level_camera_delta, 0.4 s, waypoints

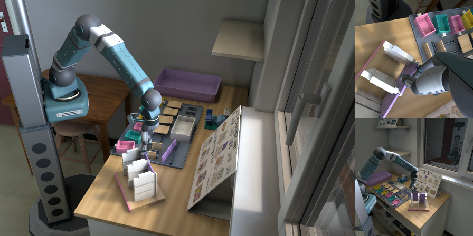R -80 793 897, 15 81 -57, -23 59 77, 0, tips 40 52 118, 21 48 122, 5 40 64. Base. Camera 948, 3 56 83, 100 -5 0

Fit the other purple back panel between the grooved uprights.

R500517500499500500500t497501500i500500500m500501501 B500500500
